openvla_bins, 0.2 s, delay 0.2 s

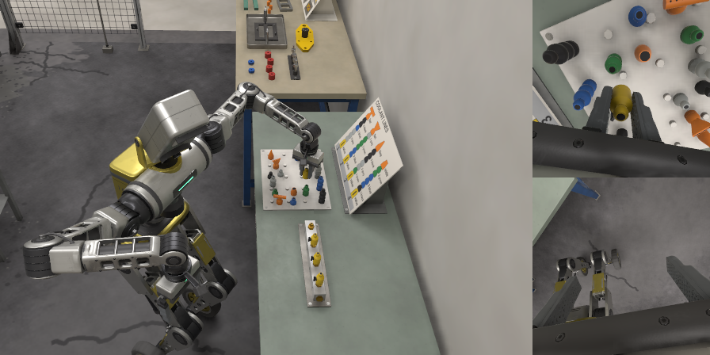R -215 311 1247, -3 72 70, -50 59 -63, 110. L 158 -15 1941, -2 72 70, -87 -36 34, 24. Base. Camera 2193, 3 -72 -70

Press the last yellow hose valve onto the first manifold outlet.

128 128 128 128 128 128 255 129 139 109 131 90 91 1 128 128 128
